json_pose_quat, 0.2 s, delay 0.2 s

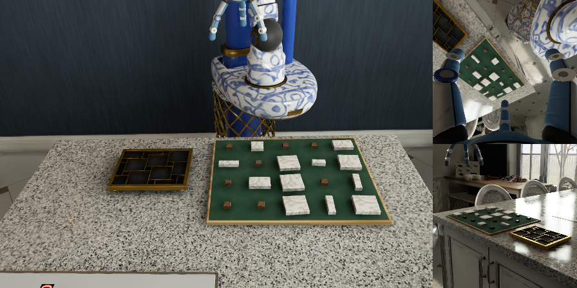R 263 -183 337, 0 0 -100, 0 100 0, 142, tips 0 -82 147, 71 41 147, -71 41 147. Base. Camera 1269 -587 694, -79 25 -56, 33 94 -5
{"arm": {"position": [0.263, -0.183, 0.337], "rotation": [0.001, 0.000, 1.000, -0.001], "gripper": 0.142, "thumb": [0.000, -0.082, 0.147], "index": [0.071, 0.041, 0.147], "middle": [-0.071, 0.041, 0.147]}, "base": [0.000, 0.000, 0.000]}

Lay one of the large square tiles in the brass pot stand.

{"arm": {"position": [0.266, -0.185, 0.336], "rotation": [0.000, 0.000, 1.000, 0.000]}, "base": [0.041, -0.039, 0.000]}
